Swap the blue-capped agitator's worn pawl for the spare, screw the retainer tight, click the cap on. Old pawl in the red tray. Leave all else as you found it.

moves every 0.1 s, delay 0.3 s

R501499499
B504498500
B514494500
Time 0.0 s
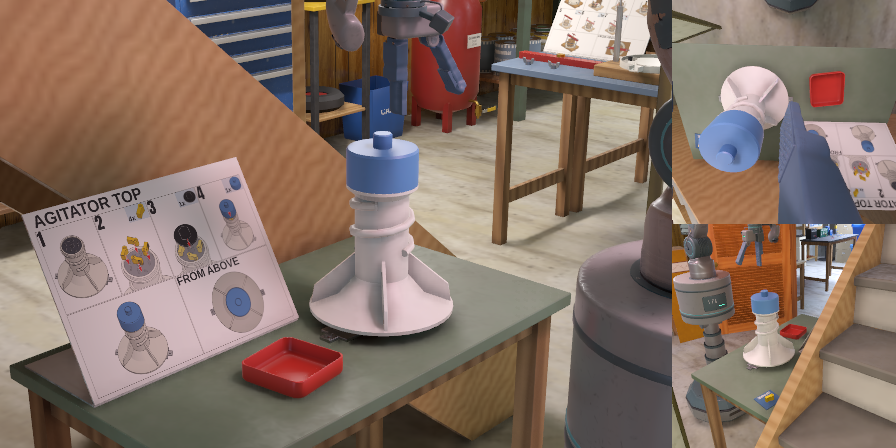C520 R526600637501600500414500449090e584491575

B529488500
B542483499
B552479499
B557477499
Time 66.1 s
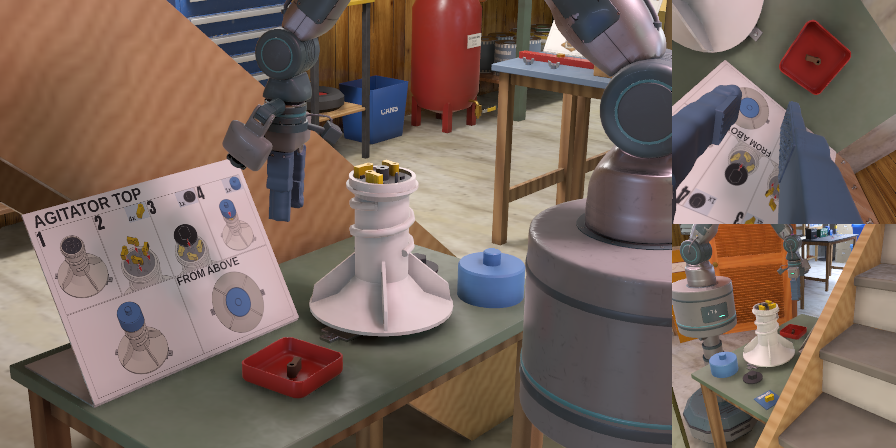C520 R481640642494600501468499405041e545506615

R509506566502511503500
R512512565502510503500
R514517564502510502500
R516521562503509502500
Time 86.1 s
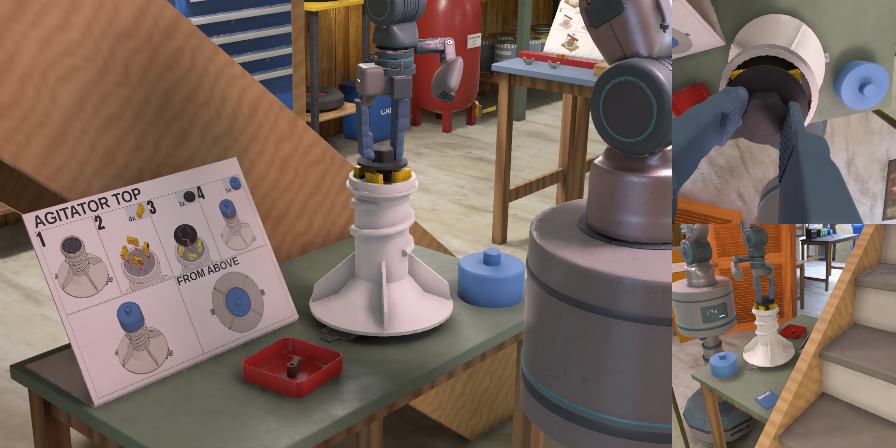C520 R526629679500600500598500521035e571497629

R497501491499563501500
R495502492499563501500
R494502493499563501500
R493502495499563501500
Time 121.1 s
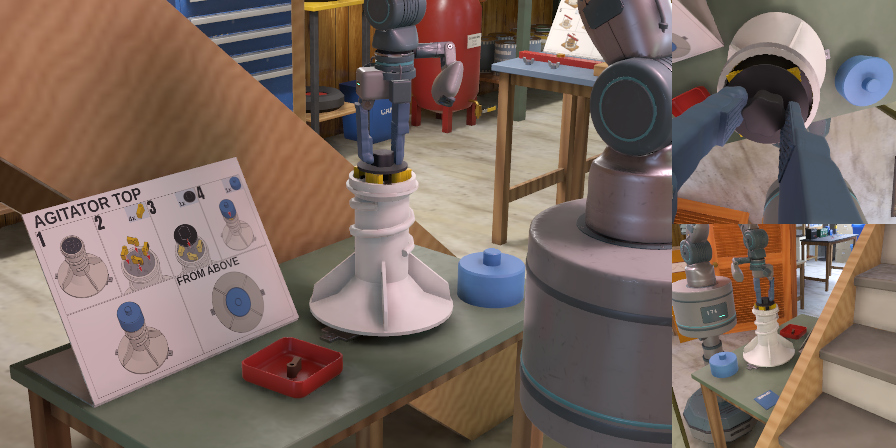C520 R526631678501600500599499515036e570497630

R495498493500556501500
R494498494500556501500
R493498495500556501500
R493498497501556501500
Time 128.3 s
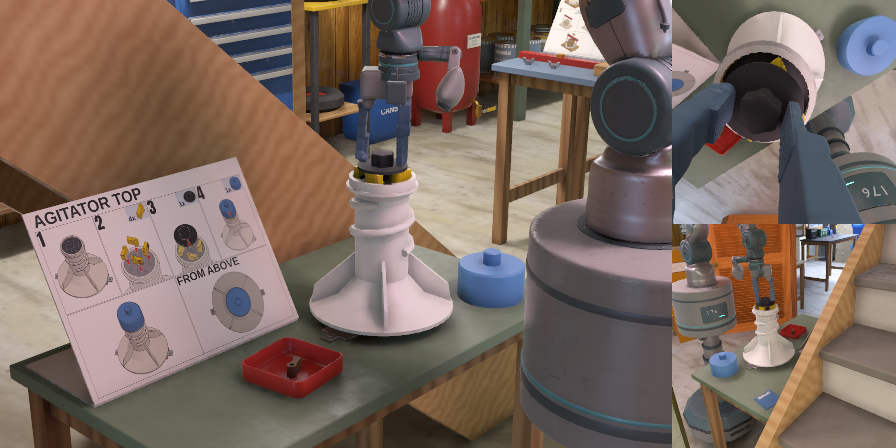C520 R527631678500600500600500499047e571497629

R499499500501491500500
hold
hold
R500499499500501500460
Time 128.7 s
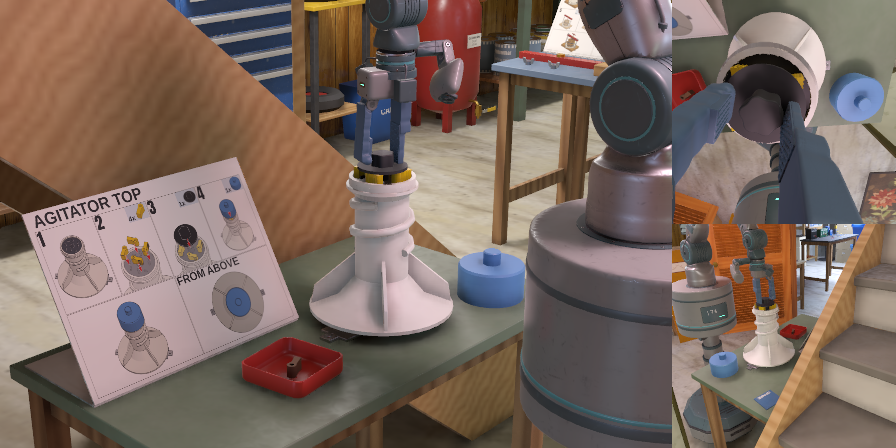C520 R526631680500600500590500543047e570498630

R500499499500502500460
R500499498500510500460
R501499496500521500461
R502499494500533500500
R502499492500541501500
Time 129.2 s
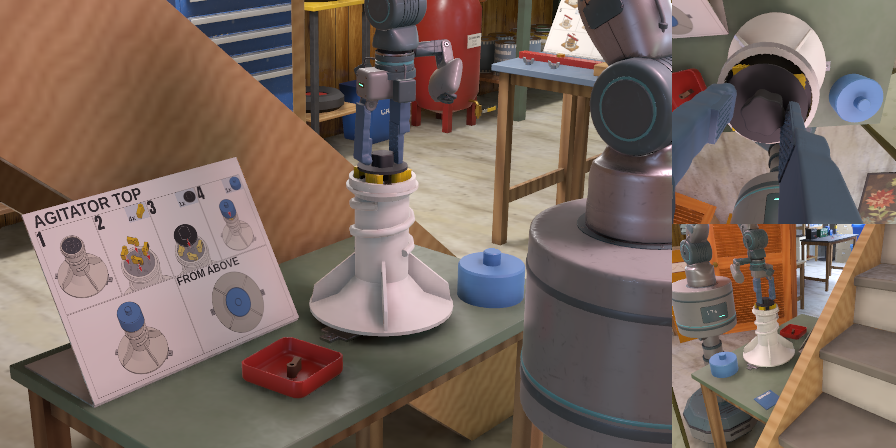C520 R526631680500600500590500543039e570498630

R501499492500540501500
R501499493499533501500
R500499496499521501500
hold
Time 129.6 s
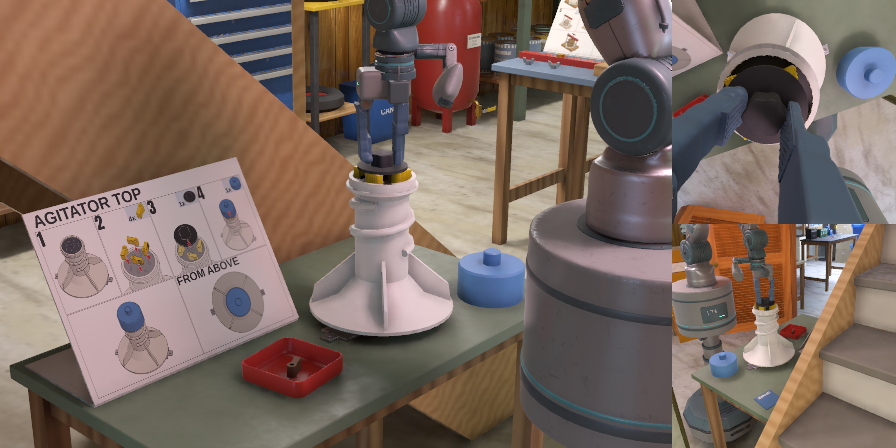C520 R526631678500600501600500506036e570497629

R501499499
hold
R501499499500503500520
hold
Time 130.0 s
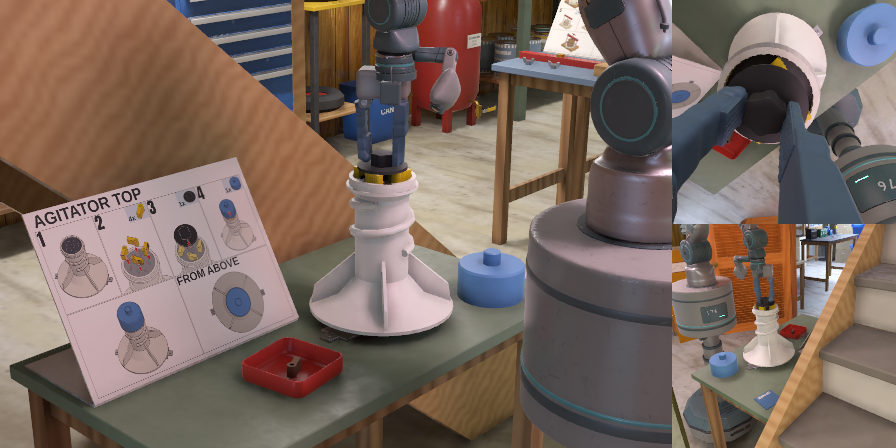C520 R526631677500600500597500478036e570497629

hold
hold
hold
R502499499
R503498499
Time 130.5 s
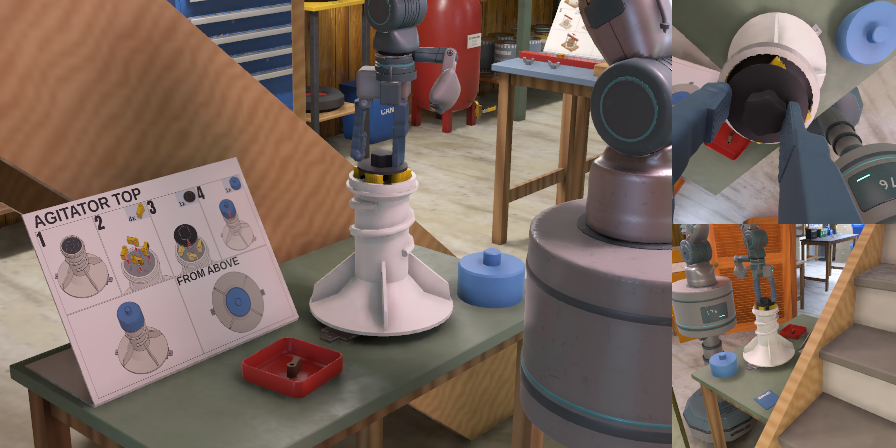C520 R526631677500600500597500476056e570497629

R503491499
R503483500
R504479501501503501500
R508480503502508502500
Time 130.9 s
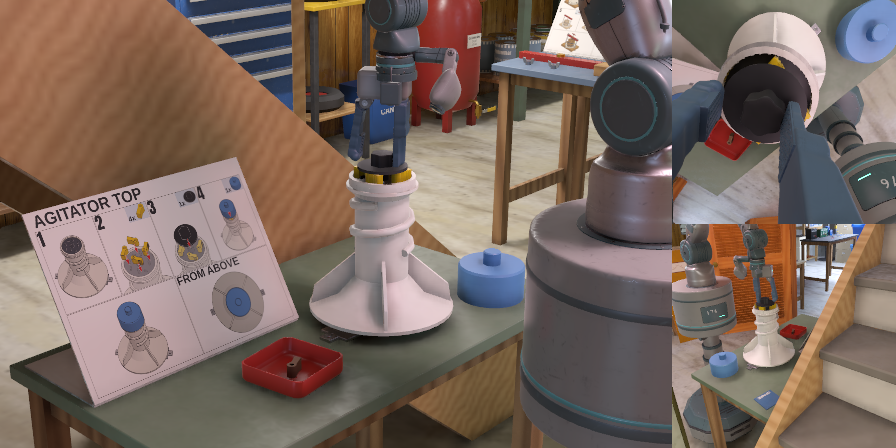C520 R526631676500600500597500475056e571497629

R520485510503519504500
R532490519505532506500
R541498524507543509500
R543505525508548511500
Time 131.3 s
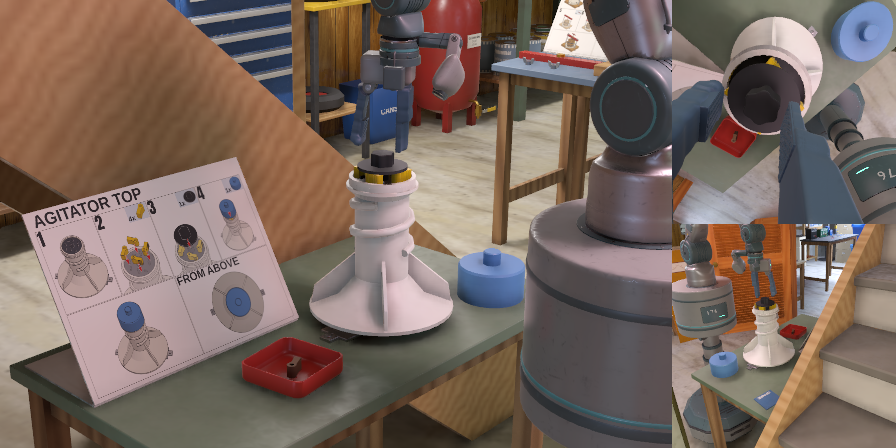C520 R528624677499600501596501470056e575494625

R541513524508549513500
R537519522508549514500
R533523520508548515500
R529526517507546517500
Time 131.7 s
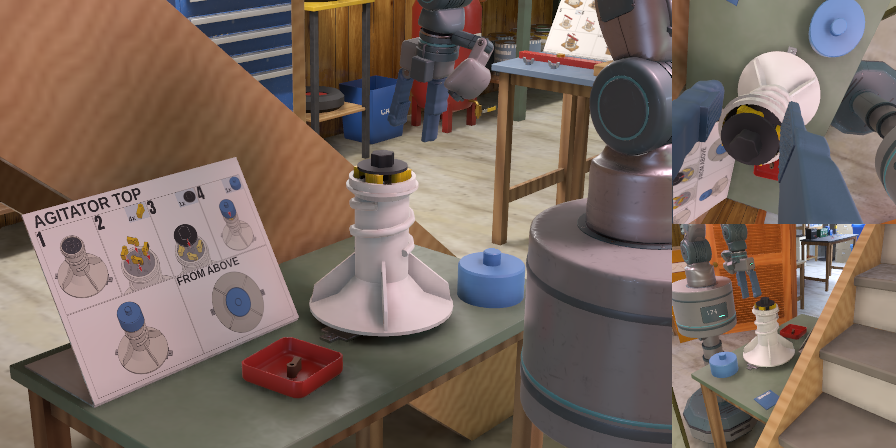C520 R542623686491599513565516426056e584490623

R526530515507544519500
R523533514507542520500
R520537512507540522500
R517539511506538523500
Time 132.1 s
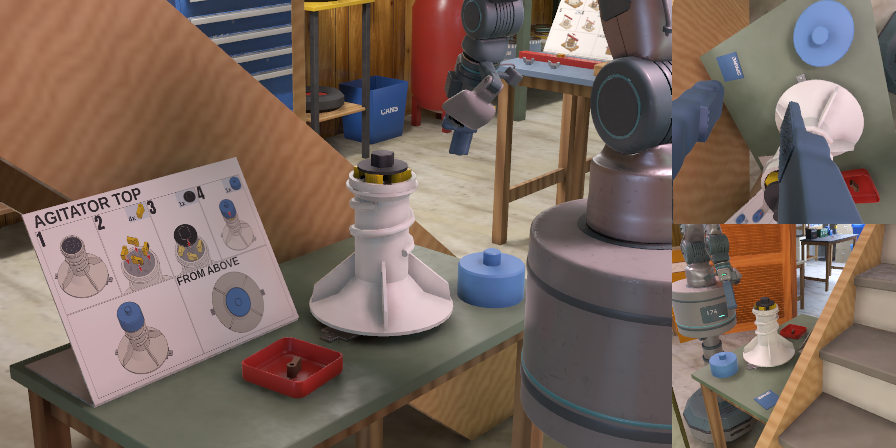C520 R556632694485594531500531405056e588491628

R514542508506535524500
R510543506505532524500
R507541503505527522500
R504537502504521518500
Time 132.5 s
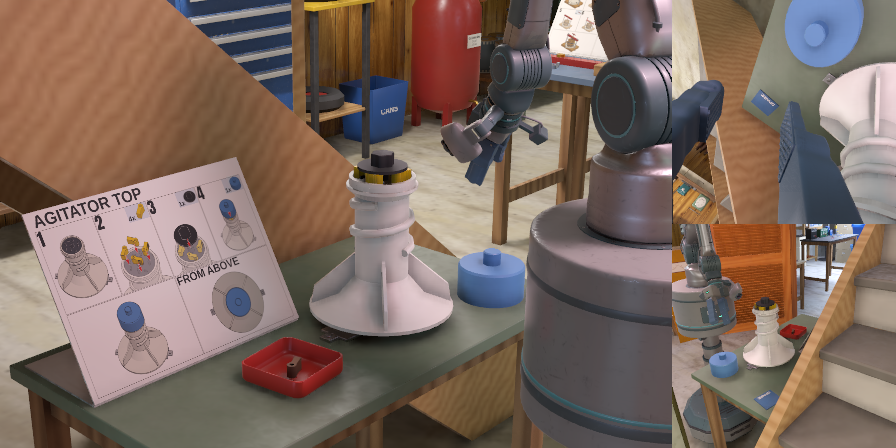C520 R564647700481585549440529426056e585500644

R502529501503515513500
R501521500502510510500
R500513499502506506500
R501509499501504504500
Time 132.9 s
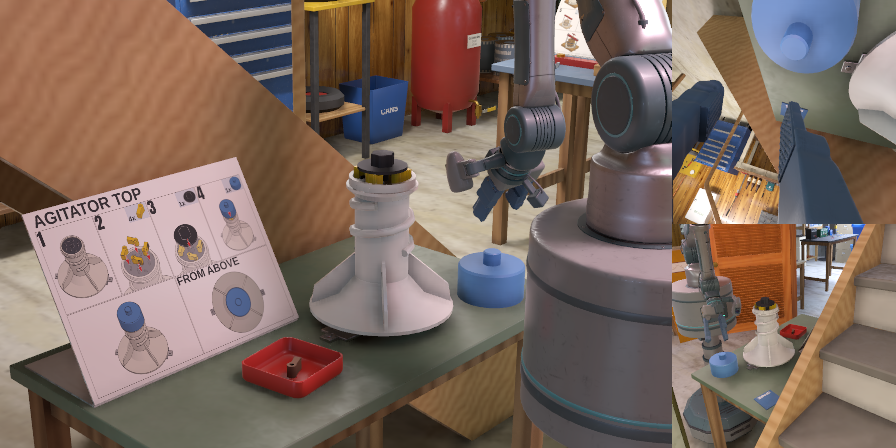C520 R567664702478576562410509457056e580520665

R500504499
R500501499
hold
hold
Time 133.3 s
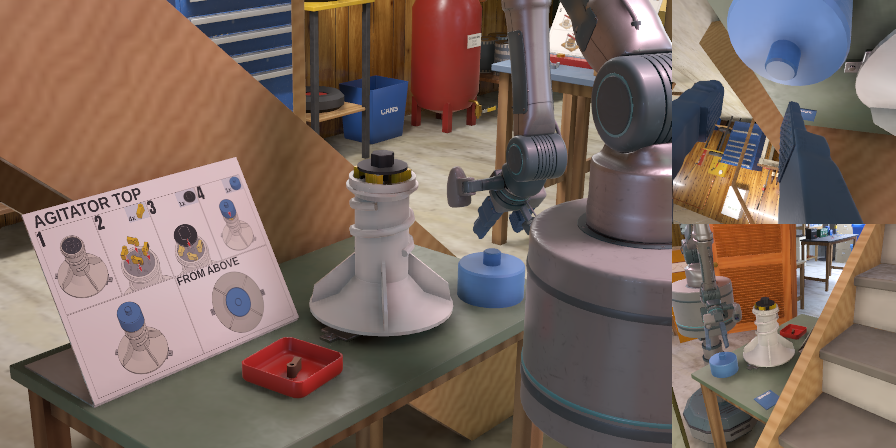C520 R567671703478572566405501467056e578530672

hold
R500505500
R499512500
R499518500
R500519499
R500516499
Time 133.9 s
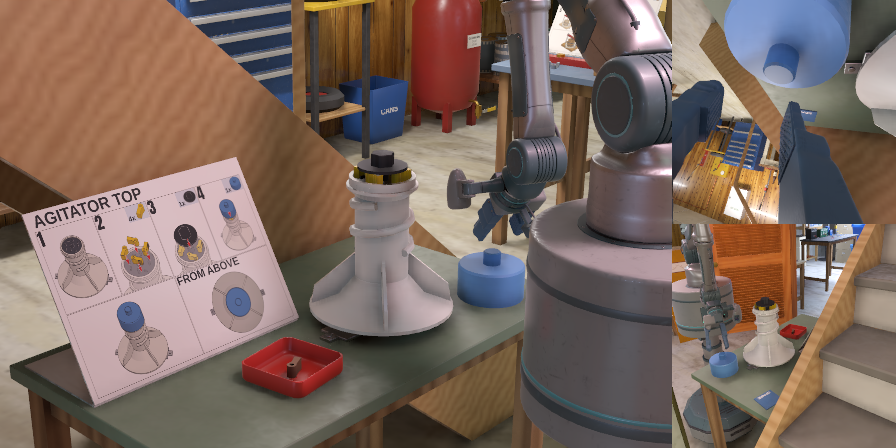C520 R567672703478572566405500468056e577531673

R500511499
R500506499
hold
hold
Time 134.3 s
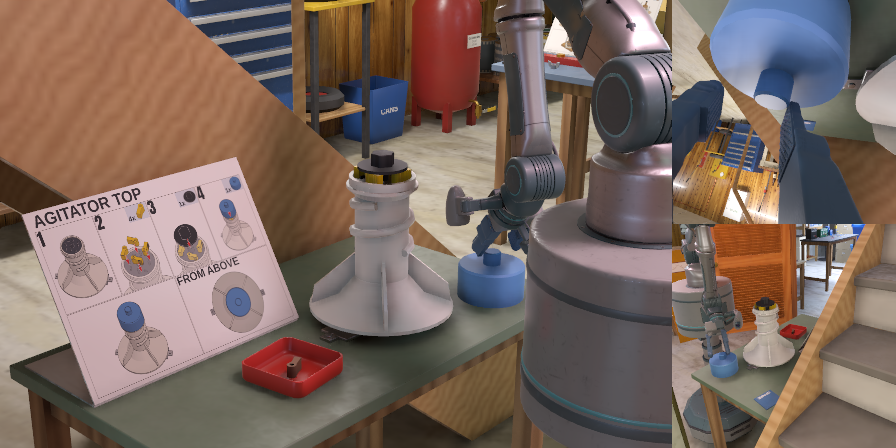C520 R567679703478572566405500468056e576540677

hold
hold
R500498499500499500460
R500498499500499500460
R501499499500500500460
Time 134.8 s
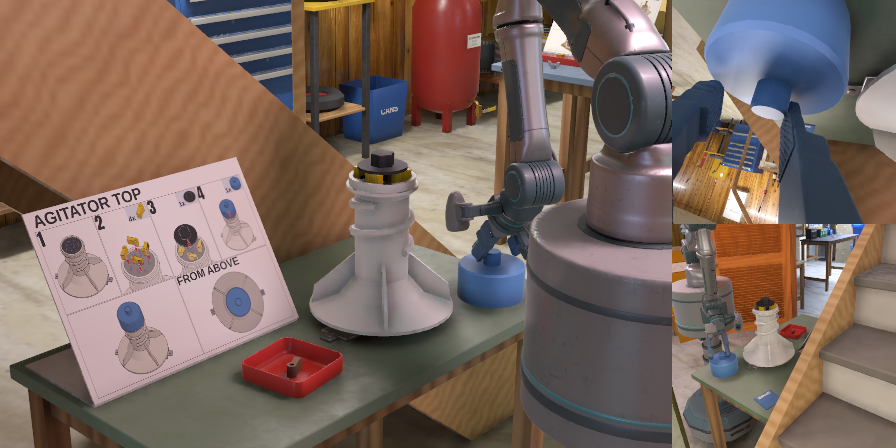C520 R567681703478572566405500468056e575542678

R500499499500500500465
R500499499
hold
R500498499
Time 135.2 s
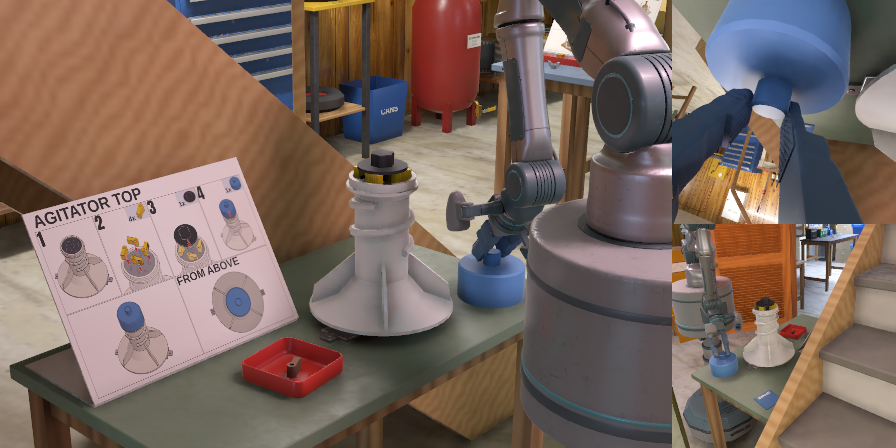C520 R567681703477572565406500467030e576542678

R500490499
R499478500
R496464501
R492453502500499500500
R485444505500497500500
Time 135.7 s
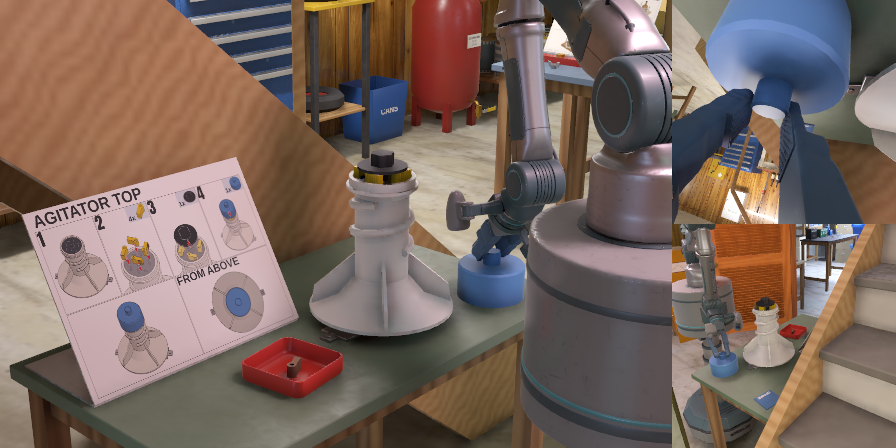C520 R567680703477572565406500467030e576540678

R479438507501496500500
R474437507501495500500
R471438505500494500500
R468440504500493500500
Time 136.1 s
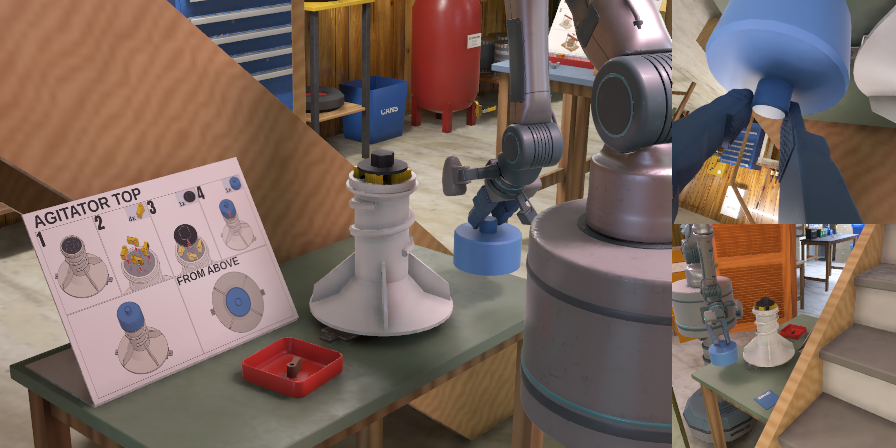C520 R564663704476572565406500465030e578521666

R466440502500493500500
R465441498500493501500
R464442494500492501500
R463444489501492500500
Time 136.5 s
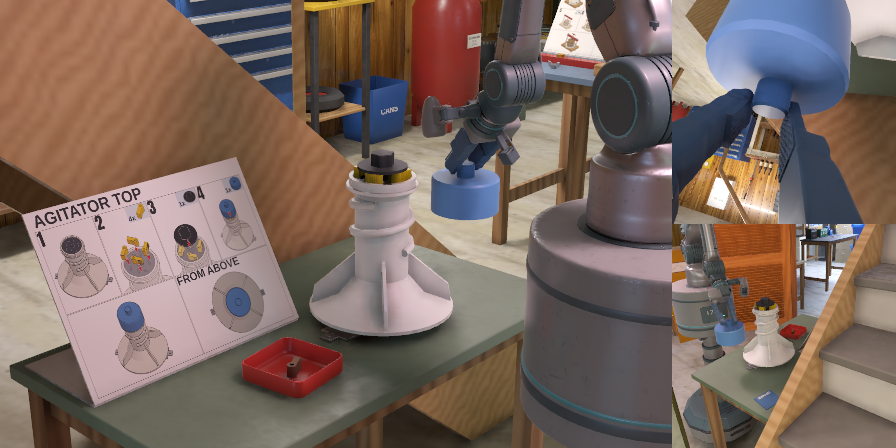C520 R552638707471572563409500458030e582500643

R462446484501491500500
R462449476500490501500
R463454469500489501500
R465465461500488500500
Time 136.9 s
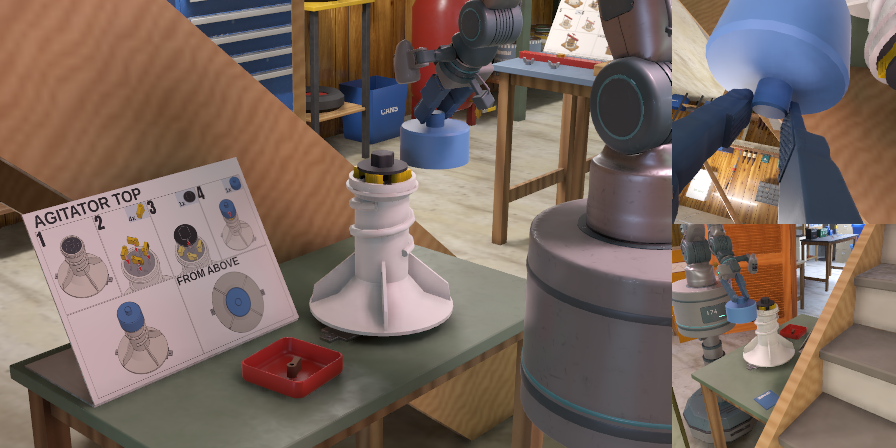C520 R538615705465572560414500449030e587489621

R468479455500488500500
R476501457500490501500
R483520463500492501500
R490532475500495500500
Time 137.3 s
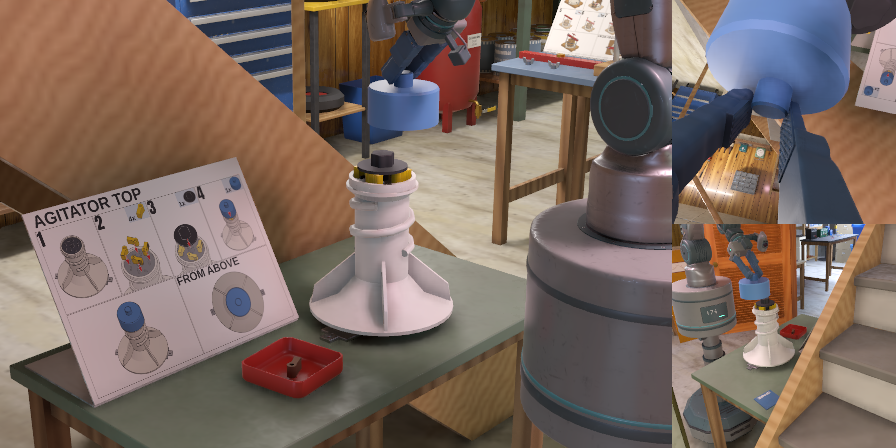C520 R523597694457572554422500437030e594484605

R496533486
R500529494500499500500
R501523498
R502518499
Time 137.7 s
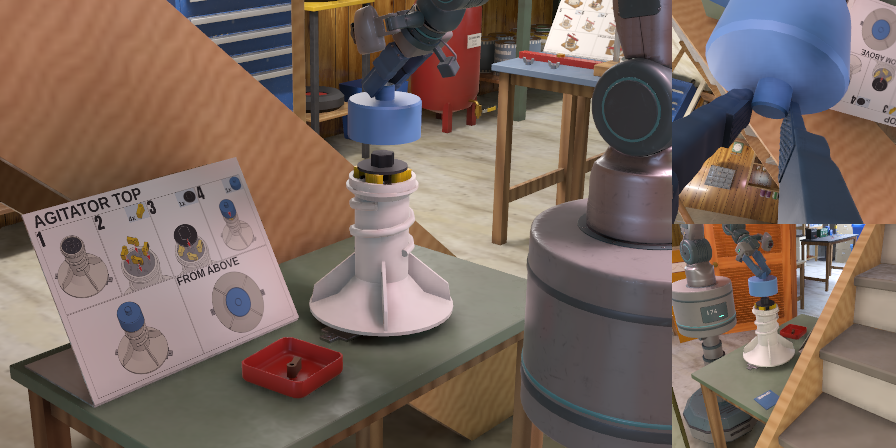C520 R516602680451572549430500429030e592484604

R502514499
R502508499
hold
hold
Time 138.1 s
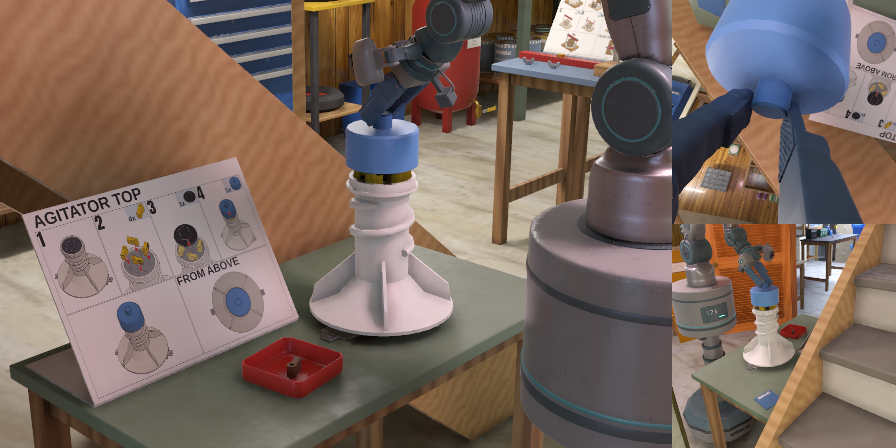C520 R515613678450572549430500428030e585487611

hold
hold
R500499500
R499500500
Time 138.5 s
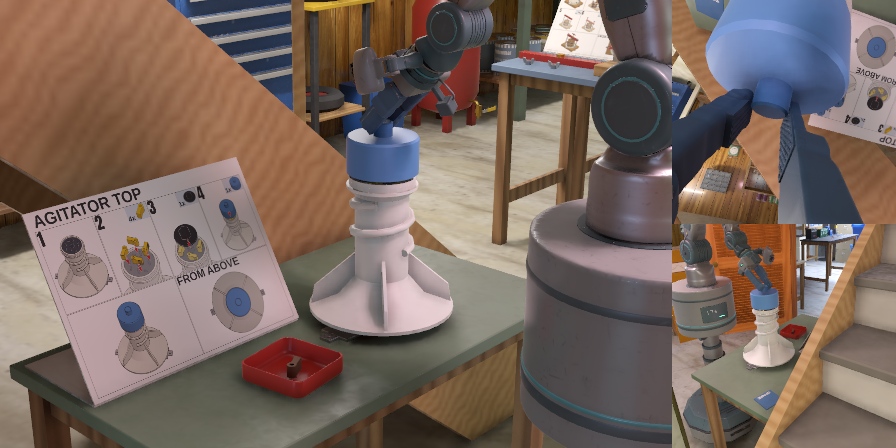C520 R515615678450572549430500428030e583488612

R500502499
R501504499
R501505499
R501504499
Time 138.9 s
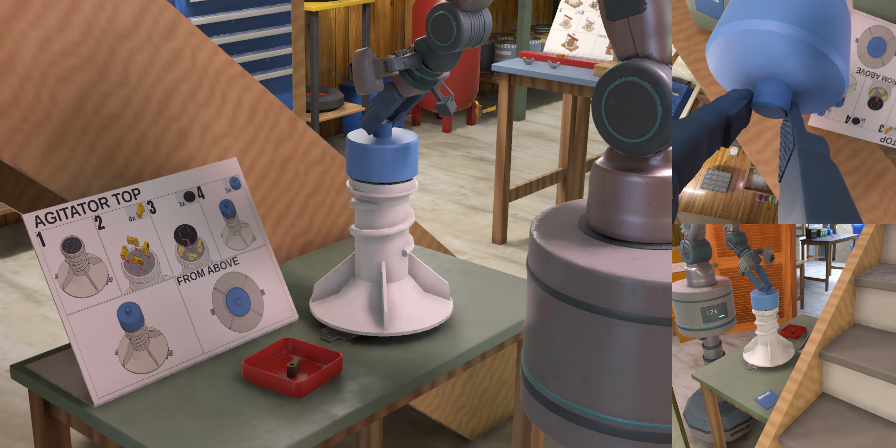C520 R515616679450572549430500428030e583488613

hold
hold
hold
hold
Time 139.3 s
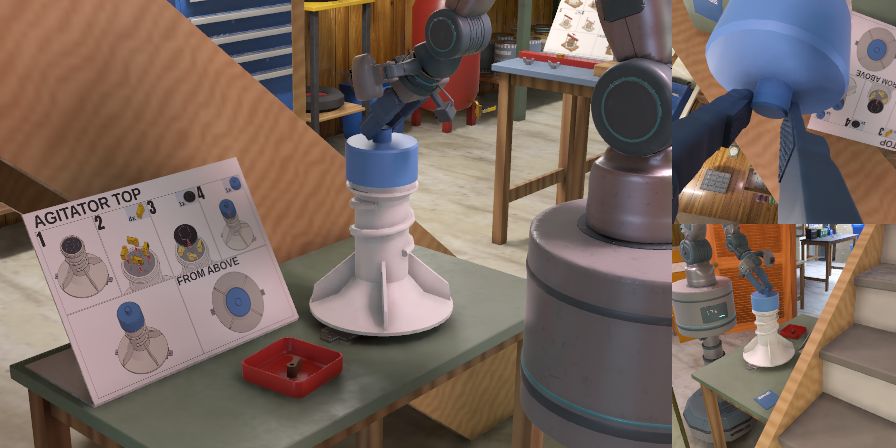C520 R515618678450572549430500428030e581489614

R501501500
R501504500
R501505499
R501505499
R501504499
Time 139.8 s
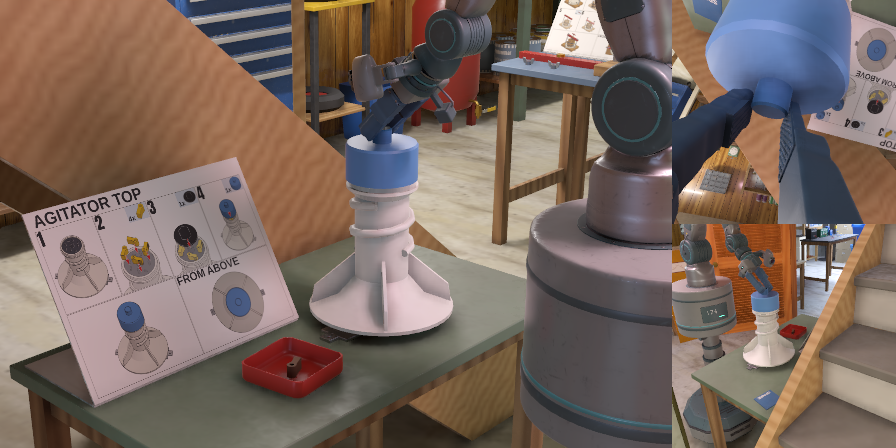C520 R515618678450572549430500428030e581489615

R501504499
R501506499
R501508499
R501510499
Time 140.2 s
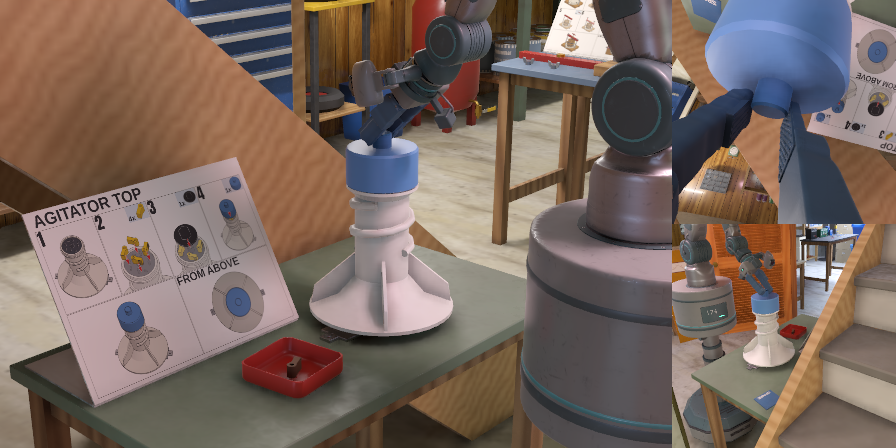C520 R515620678450571549430500428030e579490616

R501511499
hold
R501511499
hold
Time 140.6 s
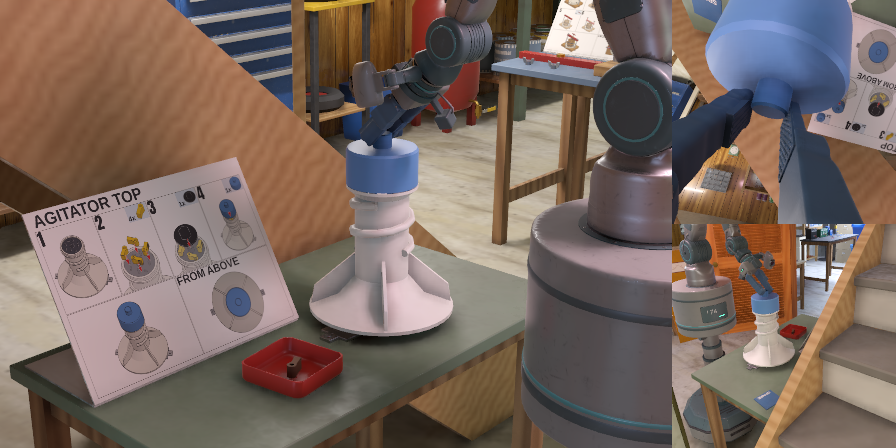C520 R515620679450571550430501428030e578490617

hold
R500508499499500500500
R501504499500500500500
R501501499
R501498499
R501497499
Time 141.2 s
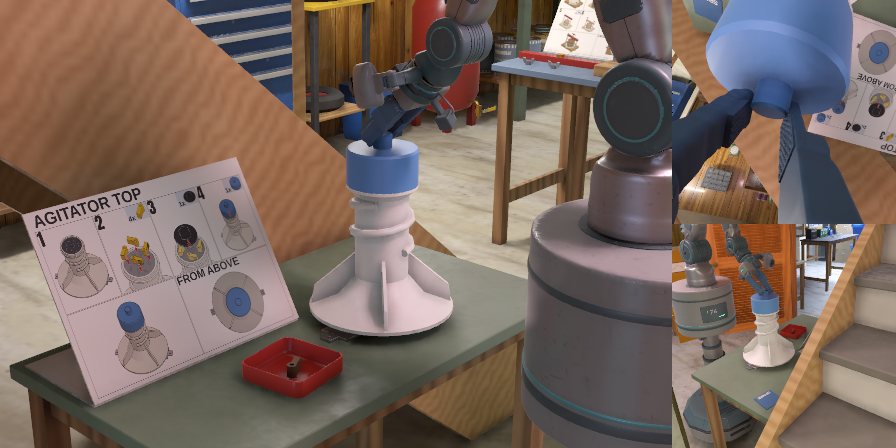C520 R515620679450571550430501428030e578490617

hold
hold
R501497499500500500530
hold
hold
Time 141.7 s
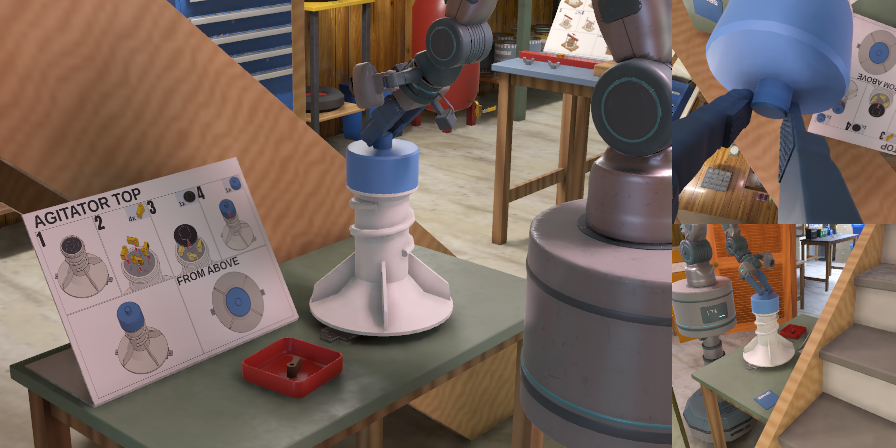C520 R515620679450571550430501428030e579490616

hold
hold
hold
R501500499
R499501498
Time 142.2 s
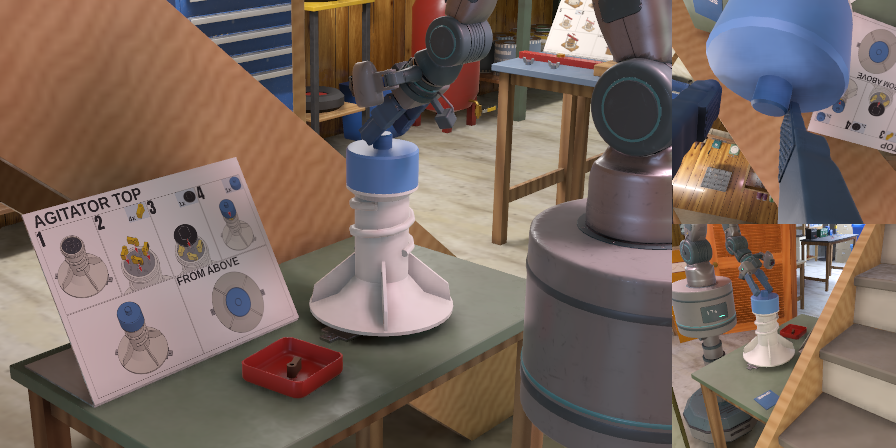C520 R515620678450571550430501428060e579489616

R500497496
R502490495
R506479493
R509470491
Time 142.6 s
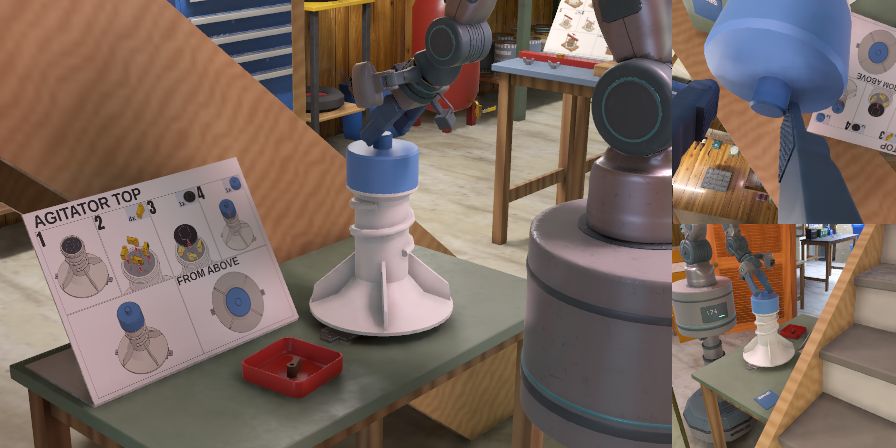C520 R515620678450571550430501428060e579490616

R511463490
R511459489
R509462491
R506471494
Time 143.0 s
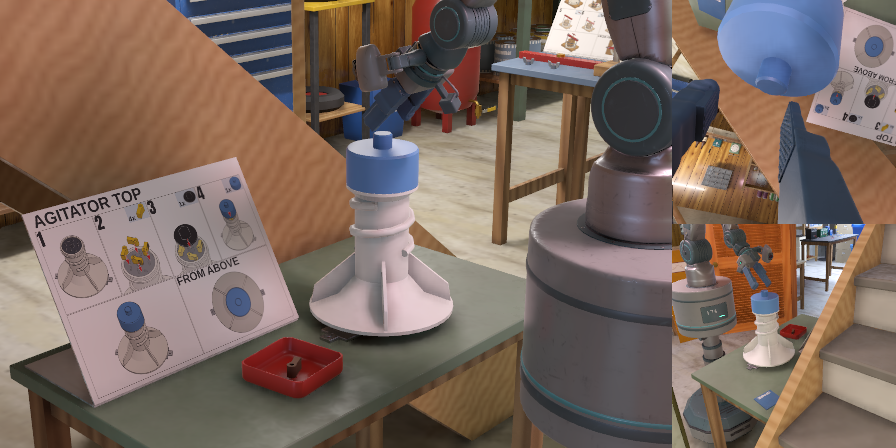C520 R517611675450571550430501428060e586486609

R504484497
R502493499
hold
hold
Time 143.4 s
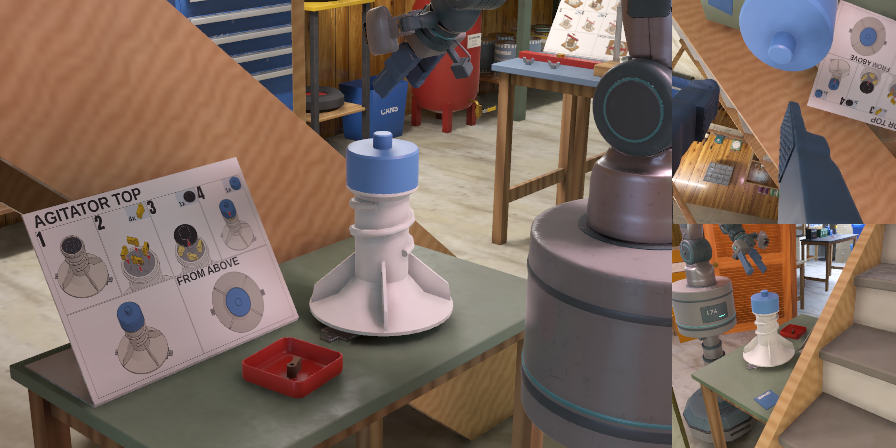C520 R520598672450571550430501428060e599483597

hold
hold
hold
hold
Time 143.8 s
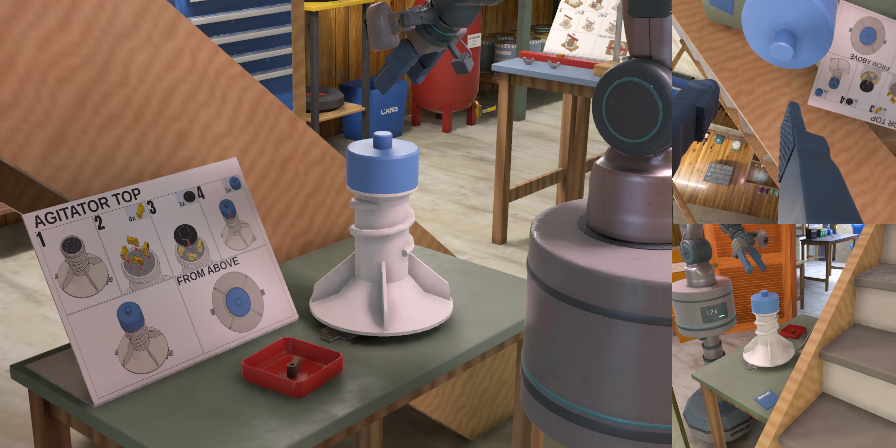C520 R520597672450571550430501428060e601483595

hold
hold
hold
hold
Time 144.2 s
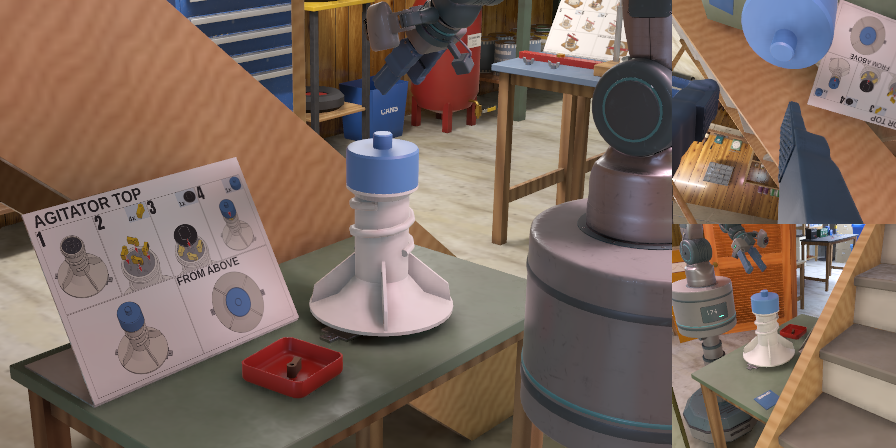C520 R520597672450571550430501428060e601483595

done
